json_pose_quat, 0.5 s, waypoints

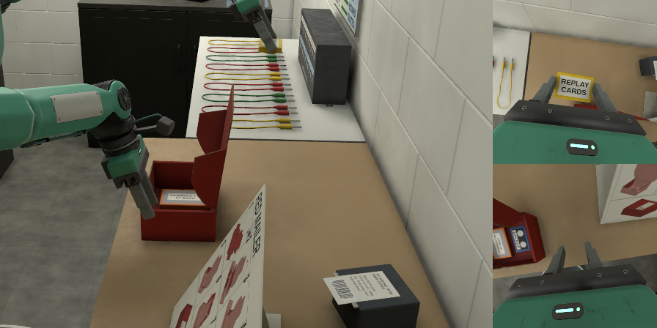R 508 -264 162, 34 -1 -94, -2 -100 1, 40. L 746 140 366, 50 -3 -86, -7 -100 -1, 74. Base. Camera 631 -1336 773, 4 90 -44, 100 -3 4
{"right": {"position": [0.508, -0.264, 0.162], "rotation": [0.006, 0.985, -0.010, 0.175], "gripper": 0.040}, "left": {"position": [0.746, 0.140, 0.366], "rotation": [0.004, 0.965, -0.035, 0.261], "gripper": 0.074}, "base": [0.000, 0.000, 0.000]}

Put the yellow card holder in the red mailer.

{"right": {"position": [0.509, -0.264, 0.163]}, "left": {"position": [0.576, 0.045, 0.355], "rotation": [-0.001, 0.967, -0.015, 0.256], "gripper": 0.072}}
